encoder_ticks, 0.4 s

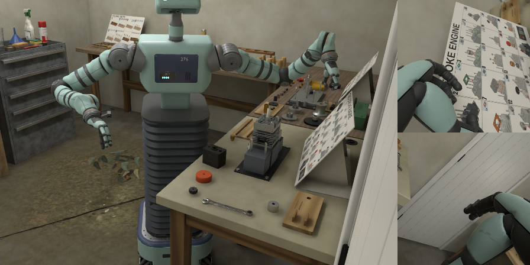R joints 2 62 -7 128 47 -37 33, 461 -266 115, 45 21 -87, 79 36 50, 81, tips 13 -10 103, 18 89 104, 3 89 105. L joints -11 65 66 102 118 -124 35, 293 617 273, 0 2 -100, -99 -13 -1, 24, tips 13 -14 90, 13 -65 91, 5 -36 62. Torso joints 234. Base. Camera 1646 -62 694, -91 10 -41, 10 99 3
2070,2753,1963,3506,2587,1626,2426,81,13,-10,103,18,89,104,3,89,105,1920,2786,2799,3209,3394,640,2444,24,13,-14,90,13,-65,91,5,-36,62,234,0,0,2048

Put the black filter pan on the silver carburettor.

2070,2753,1963,3506,2587,1625,2427,81,13,-11,103,17,90,104,3,89,105,1978,2823,2853,2959,3315,609,2280,24,13,-14,90,14,-65,91,5,-36,62,233,0,0,2048
